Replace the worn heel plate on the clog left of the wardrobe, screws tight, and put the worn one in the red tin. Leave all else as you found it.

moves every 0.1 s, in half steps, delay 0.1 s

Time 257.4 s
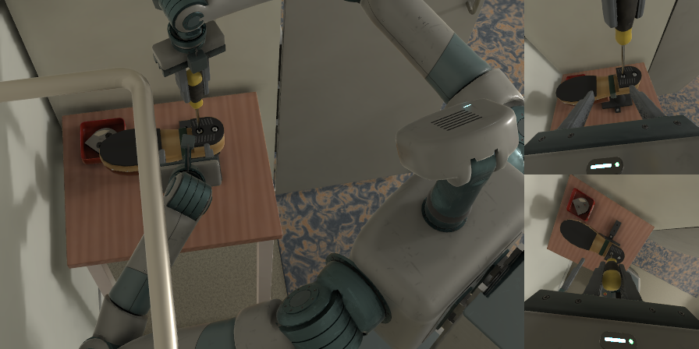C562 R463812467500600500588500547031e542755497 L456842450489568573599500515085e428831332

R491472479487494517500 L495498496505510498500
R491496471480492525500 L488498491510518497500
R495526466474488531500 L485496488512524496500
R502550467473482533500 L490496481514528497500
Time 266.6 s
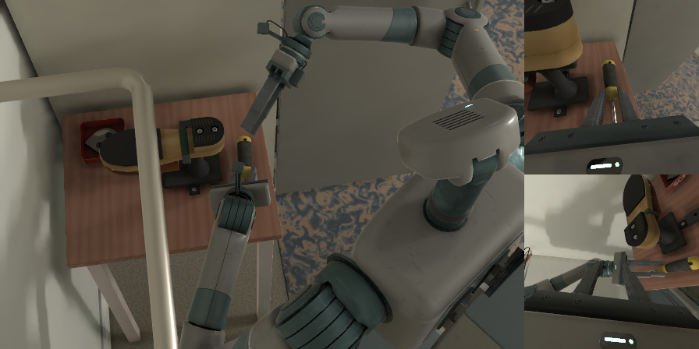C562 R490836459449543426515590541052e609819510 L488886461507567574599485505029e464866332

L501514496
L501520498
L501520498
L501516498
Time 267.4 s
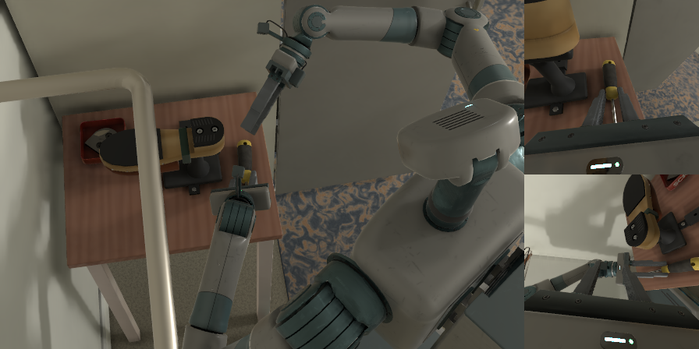C562 R490836459449543426515590541052e609819510 L488891460507567574599485504029e466867330

hold
L501498498500500500513
hold
hold
hold
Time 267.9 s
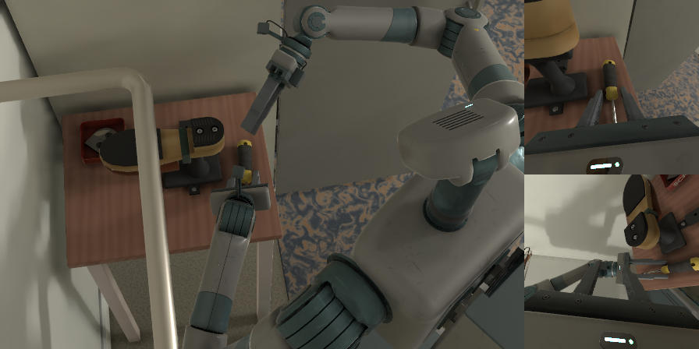C562 R490836459449543426515590541052e609819510 L488891460507567574599485504042e466867330

L501494498
L501484498
L501468496
L498448495
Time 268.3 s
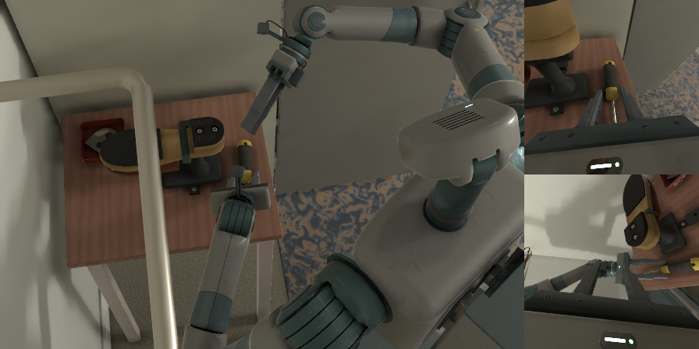C562 R490836459449543426515590541052e609819510 L488890460507567574599485505042e466867331

L492426488
L480408478
L479412475
L484440479
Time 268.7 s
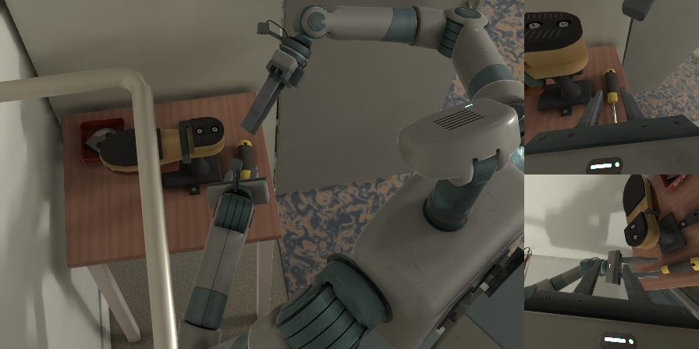C562 R490836459449543426515590541052e609819510 L487878459507567574599485505042e462865332

L493470489
hold
hold
hold
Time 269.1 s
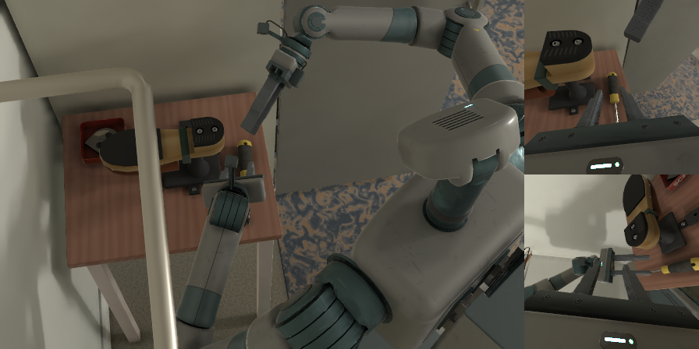C562 R490836459449543426515590541052e609820510 L485873457507567574599485505042e459863333

hold
hold
hold
hold
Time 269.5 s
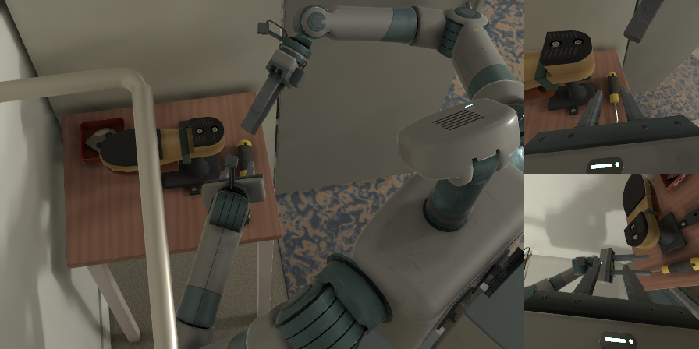C562 R490836459449543426515590541052e609819510 L485873457507567574599485505042e459863333

hold
hold
hold
hold
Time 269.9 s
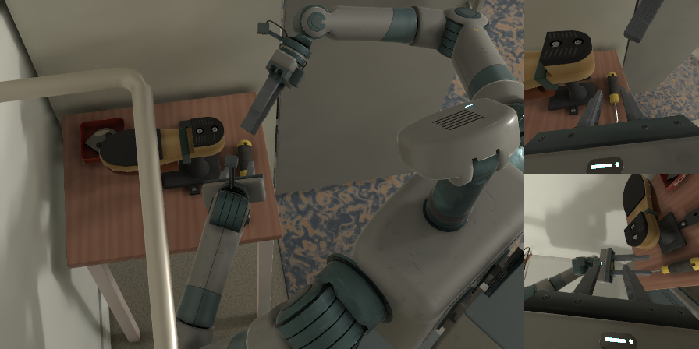C562 R490836459449543426515590541052e609819510 L485873457507567574599485505042e459863333

done
